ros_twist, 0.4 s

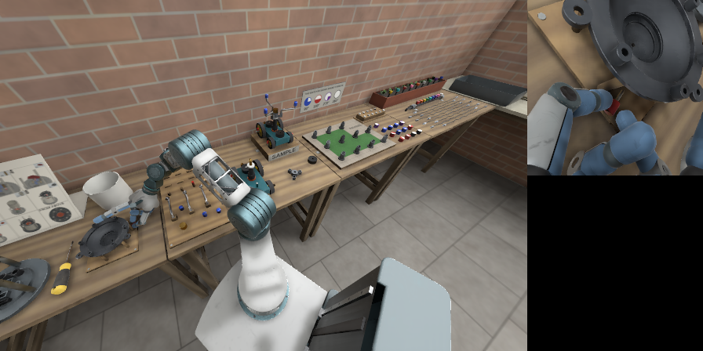R 657 116 876, 15 69 -70, 98 -22 0, 13, tips 0 -17 158, 125 0 137, 0 15 158, 23 0 99. Base. Head -54 46. Camera -13 98 1558, 40 -56 -72, -81 -59 0

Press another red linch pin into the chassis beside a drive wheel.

twist: {linear: {x: 0.000, y: 0.000, z: 0.000}, angular: {x: 0.00, y: 0.00, z: 0.00}}
gripper: {position: 0.000}
thumb: {thumb_x: 0.000, thumb_y: 0.005, thumb_z: -0.003}
index: {index_x: 0.000, index_y: 0.000, index_z: 0.000}
middle: {middle_x: 0.000, middle_y: -0.006, middle_z: -0.003}
ring: {ring_x: 0.000, ring_y: 0.000, ring_z: 0.000}
cmd_vel: {linear: {x: 0.000, y: 0.000}, angular: {z: 0.002}}
head: {pan: 0.00, tilt: 0.00}
